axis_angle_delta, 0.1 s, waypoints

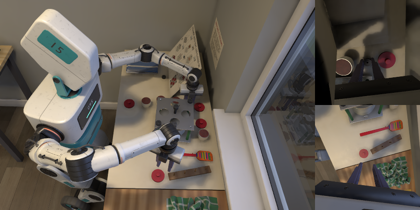R 520 -121 192, 0 0 -100, 98 -17 0, 40. L 559 384 13, 0 0 -100, 97 26 0, 28. Base. Camera 558 -571 1172, -12 61 -78, 97 25 5

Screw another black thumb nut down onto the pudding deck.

right position: 0.0 0.0 0.0; rotation: -0.20 -0.31 0.93 0.5
left position: 0.1 0.0 0.1; rotation: 0.49 0.87 -0.08 0.4; gripper: 0.0
base: 0.0 0.0 0.0
